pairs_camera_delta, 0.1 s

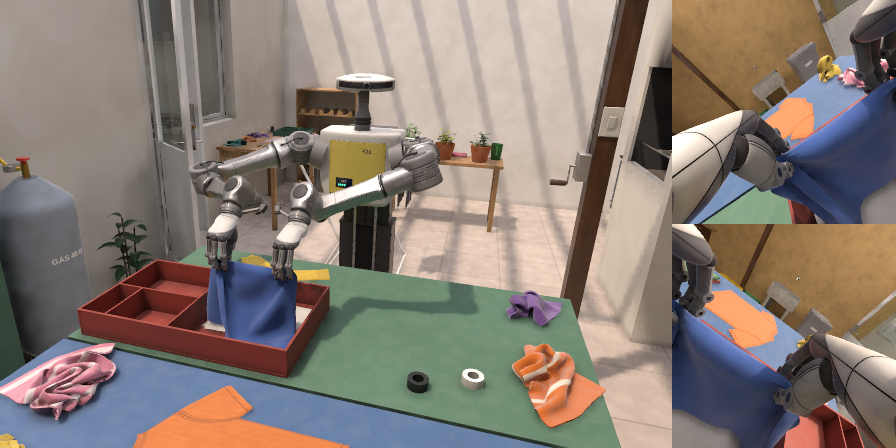R -324 118 1363, -7 98 18, -28 15 -95, 4, tips 17 42 133, 27 61 136, 6 63 137, -11 57 133. L -149 139 1316, -7 98 18, 28 -15 95, 3, tips 18 -46 132, 26 -66 136, 7 -66 136, -12 -60 132. Base. Camera 1595, 2 -94 -34

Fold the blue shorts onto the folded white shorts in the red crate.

R: position x=+3 y=+6 z=+13 rotation rx=+0.1 ry=+0.0 rz=+0.0 grip=-4 thumb thumb_x=+4 thumb_y=+31 thumb_z=-15 index index_x=-5 index_y=-19 index_z=-9 middle middle_x=-1 middle_y=-13 middle_z=-6 ring ring_x=+0 ring_y=-3 ring_z=-1 | L: position x=+3 y=+6 z=+13 rotation rx=+0.1 ry=+0.1 rz=-0.1 grip=-3 thumb thumb_x=+3 thumb_y=-26 thumb_z=-13 index index_x=-4 index_y=+20 index_z=-8 middle middle_x=-1 middle_y=+12 middle_z=-5 ring ring_x=+0 ring_y=+2 ring_z=-1 | base forward=+0 left=+0 turn_left=+0.0
